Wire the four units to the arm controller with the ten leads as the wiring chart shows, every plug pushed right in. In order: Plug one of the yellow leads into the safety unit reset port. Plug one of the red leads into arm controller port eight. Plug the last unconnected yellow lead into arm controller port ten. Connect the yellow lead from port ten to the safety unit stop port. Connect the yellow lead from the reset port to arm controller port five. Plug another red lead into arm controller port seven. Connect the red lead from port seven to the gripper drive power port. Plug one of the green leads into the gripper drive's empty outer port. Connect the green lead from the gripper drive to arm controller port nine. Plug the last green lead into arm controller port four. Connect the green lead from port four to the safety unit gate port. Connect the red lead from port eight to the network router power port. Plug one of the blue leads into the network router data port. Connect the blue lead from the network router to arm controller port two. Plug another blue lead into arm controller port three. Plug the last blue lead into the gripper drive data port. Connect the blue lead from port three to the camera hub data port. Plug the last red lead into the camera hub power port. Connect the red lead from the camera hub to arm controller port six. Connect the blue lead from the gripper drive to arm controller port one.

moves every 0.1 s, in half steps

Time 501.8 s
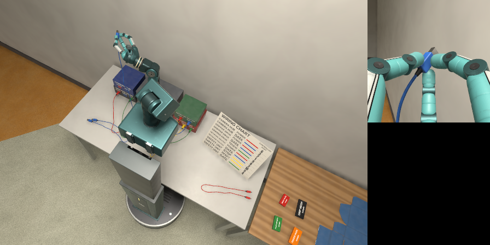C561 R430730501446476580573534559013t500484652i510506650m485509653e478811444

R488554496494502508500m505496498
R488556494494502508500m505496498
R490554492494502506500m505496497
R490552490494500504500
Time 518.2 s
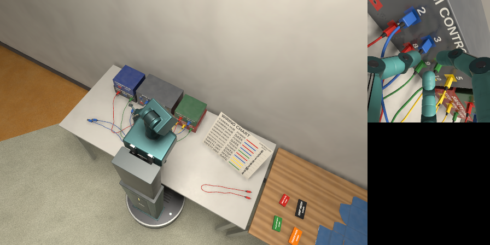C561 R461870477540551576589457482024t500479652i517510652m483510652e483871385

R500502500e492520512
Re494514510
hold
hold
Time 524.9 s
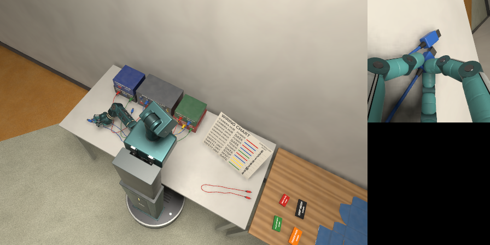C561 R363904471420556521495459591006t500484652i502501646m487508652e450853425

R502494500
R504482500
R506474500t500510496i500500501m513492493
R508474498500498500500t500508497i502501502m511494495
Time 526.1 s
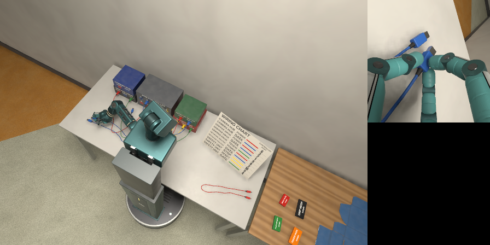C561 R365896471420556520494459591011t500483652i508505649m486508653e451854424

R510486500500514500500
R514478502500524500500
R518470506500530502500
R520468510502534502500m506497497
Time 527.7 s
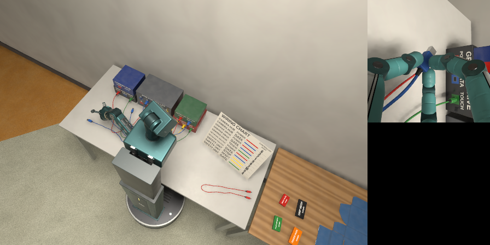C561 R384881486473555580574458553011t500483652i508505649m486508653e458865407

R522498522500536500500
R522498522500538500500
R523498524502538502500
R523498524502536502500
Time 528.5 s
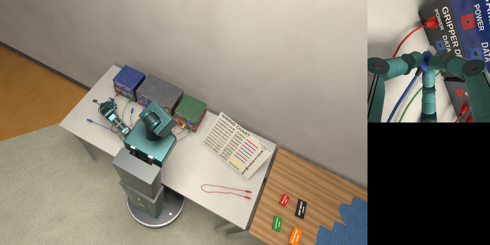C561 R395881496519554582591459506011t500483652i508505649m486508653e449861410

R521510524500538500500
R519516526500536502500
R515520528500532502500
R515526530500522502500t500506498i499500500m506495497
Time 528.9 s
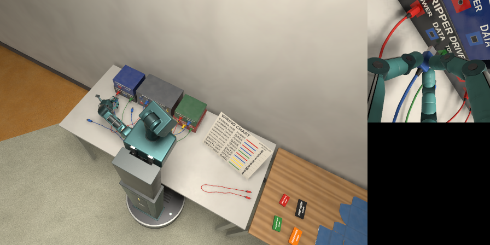C561 R399885501540555574590460481011t500483652i508505649m486508653e443855415

R515534530500512502500t500507497i498499499m508494496
R517538530t500506498i499500500m506495497
R519538532t500504498i501501500m505496497
R519534532500500500500i502501501m505496497
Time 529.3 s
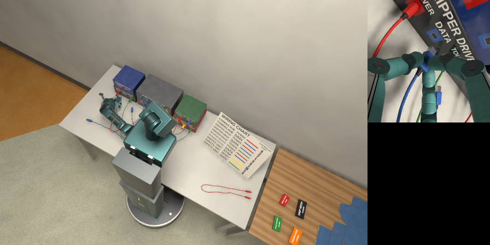C561 R403893508544555571589460476011t500483653i507504649m486508653e443852419

R515524530m505496497
R508512518m505496497
Rm505496497
Rm505496497
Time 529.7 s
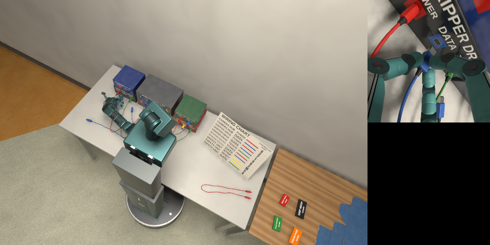C561 R405896512544555571589460476012t500483652i509505650m486508652e443850422

Rm505496497
R502500500m505496498
R504502508m505496498
R508502514500502502500m505496498
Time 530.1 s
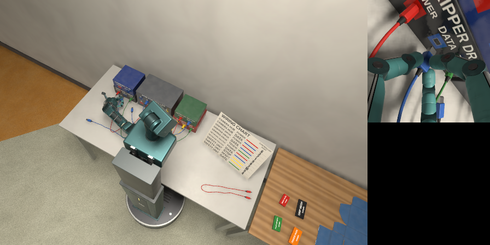C561 R405896512544555571589460476012t500483652i509505650m486508652e443850422

R508500516498502504500m505495497
R508498514m505495497
Rm505495497
Rm505496497
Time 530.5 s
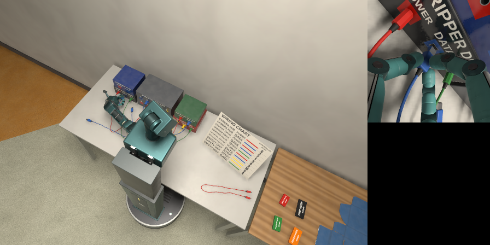C561 R407896515543556570589462476012t500483652i509505650m486508653e444850424

Rm505496497
Rm505496497
Rm505496497
R502500502500502500500m505496497
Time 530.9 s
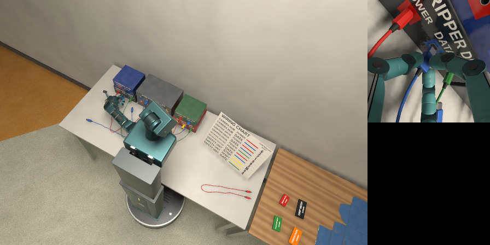C561 R407896515543556570589462476012t500483652i509505650m486508652e444850424

R504500504m505495497
R504500506m505495498
R504500506m505495498
R502500506m505495497
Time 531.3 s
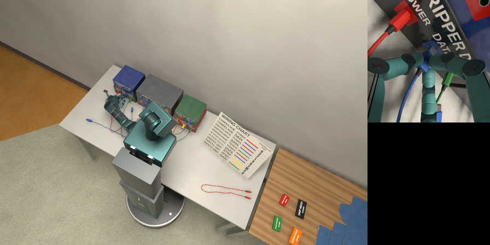C561 R408896517544556570589462475012t500483652i509505650m486508653e444849424

R502500506m505495497
Rm505495497
Rm504495497
Rt500505498i499500500m506495497
Ri501500500m504495497
Rt500506498i499499499m506494497
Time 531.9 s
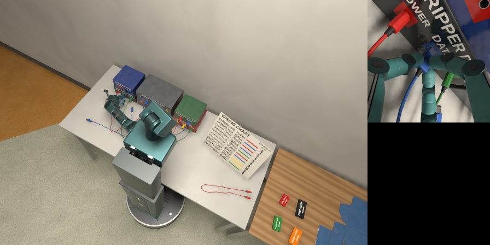C561 R408896517544556570589462475012t500483652i509505650m486508652e444849425

R504500504t500509496i495497497m510492494
R506500508m510492494
R506500512t500509496i495497497m511491494
R508500514t500511495i495497497m513490492
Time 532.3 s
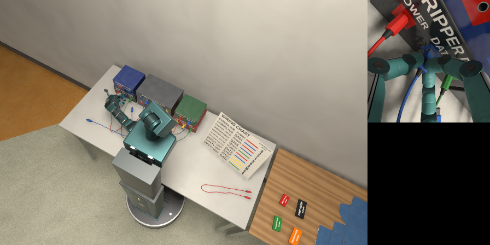C561 R408896518544556570589462475007t500484652i504502647m487508652e444848426

R508500514t500513494i494497497m516489491
R510498516t500514493i494496496m518488489
R510500518t500516492i493496495m520487488
R512500518t500518491i492495494m522486486
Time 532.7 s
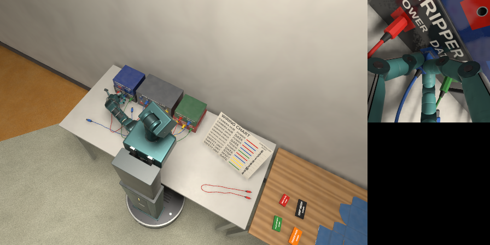C561 R408896519544557570589462475005t500484652i501501645m487507652e444847427

R512500518m521486486
Rm521486486
Rm521486486
R512502516i494496496m521485486
R510502514t500516491i495497497m519486487
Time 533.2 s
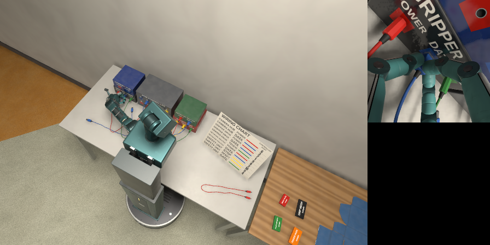C561 R409896519544557570589462476004t500484652i500500645m487507652e444847427

R506502510t500514493i498499499m517488490
R502500504t500510496i499500500m512491494
Rt500503499m504497498
R504500504t500499500i500500499m500500499
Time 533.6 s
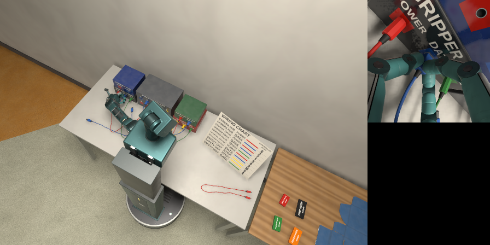C561 R409896519544556570589462475005t500483652i500500645m486508652e444847427

Rt500499500i501501500m499500500
Rt500499499i502501500m499501499
R502502502t500499500i502501501m499500500
Ri502501500
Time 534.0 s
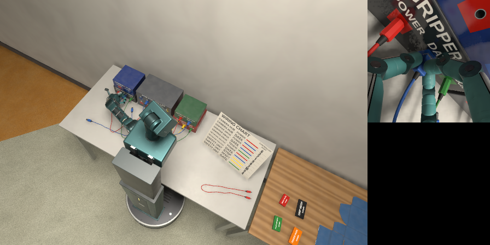C561 R409896520544556570589462475009t500481652i502501645m485509652e444847427

Rt500499500
R498500498502498500500
R496502492508496494500
R494504486514494488500t500502500
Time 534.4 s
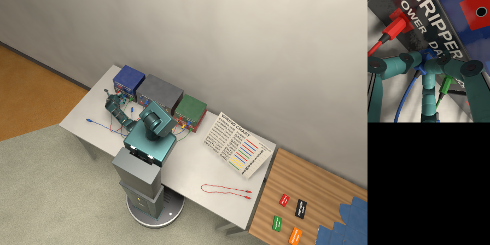C561 R409896519544552573588460475011t500481652i503502645m484509652e444848426

R492504482518492486500
R492504480520492486500i510506507m502499500
R494510482518492486500
R494514486514494488500t500504499i504502504m506497498
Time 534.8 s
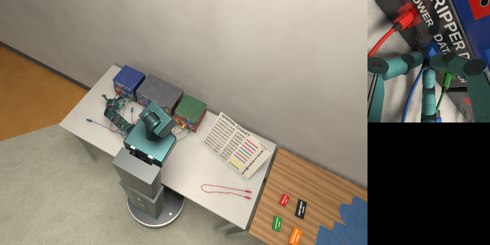C561 R407897516544537582585454475014t500483652i511506651m486508652e443851421

R496510492508496494500t500507497i494497497m509495495
R498504496504498498500t500501501i502501502m500500501
Rt500500501i501501501m500500501
Rt500502499i498499499m503498499
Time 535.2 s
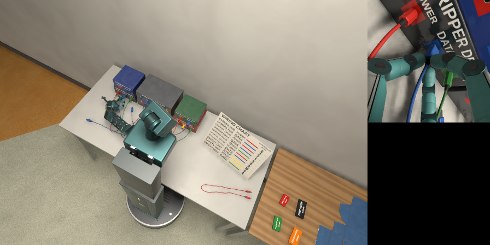C561 R407898515544534583584453474009t500486652i510506651m489506651e443852420

Rt500507496i491495495m509495495
Rt500501501i501500502m500500502
Rt500498502i502501502m498501502
Rt500501500i498499499m502499499
Rt500506497i493496496m507496496
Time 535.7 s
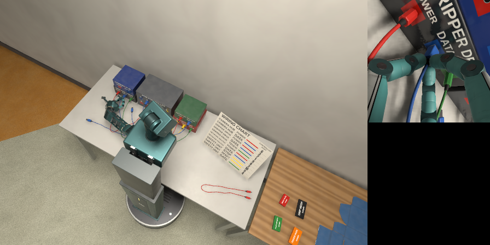C561 R407898515544534583584453474005t500487652i508505651m491505651e443852420

Rt500507497i492496496m508496496
Rt500505498i495497497m506497497
hold
R500498500
hold
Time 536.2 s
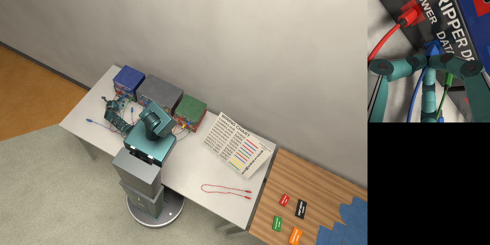C561 R407898515544534583584453474003t500488651i508505651m492505651e443852420

R500496500
R500496500
R500496502
hold
R504496506i495497498
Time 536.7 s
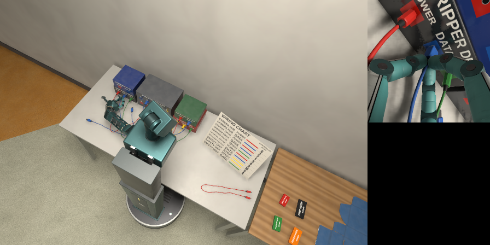C561 R407898515544534583584453474003t500488651i507504650m492505651e443852420

R506498512t500506497i494496497m507496496
R508498514i493496497m508495496
R510498518t500507497i492496496
R512500522
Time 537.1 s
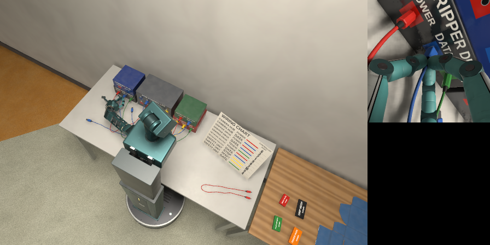C561 R407898515544534583585453475002t500489651i507504650m492505651e443851420

R515500526t500503498i497498498m505497498
R515500524
hold
hold
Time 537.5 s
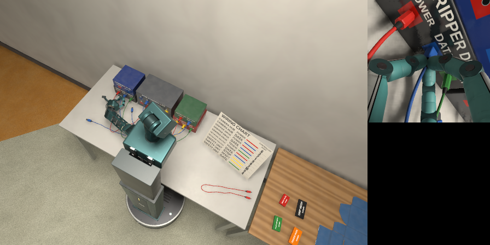C561 R407898516544535583585453475003t500488651i506504650m491505651e443851421

hold
R506498514t500504499
R504500506m505497498
R502500504t500501499i501500500m503499499
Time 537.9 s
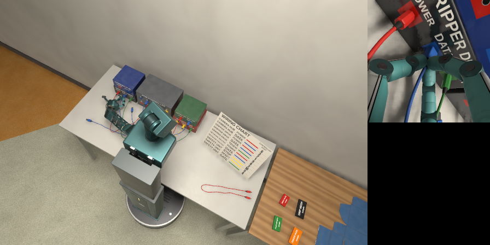C561 R407898516544535583585453474003t500488651i506503650m491505651e443851421

Rt500497501i506503502m497501501
Rt500494501i509505503m494503502
R502500506t500494501i509505502m493504502
Rm494504502
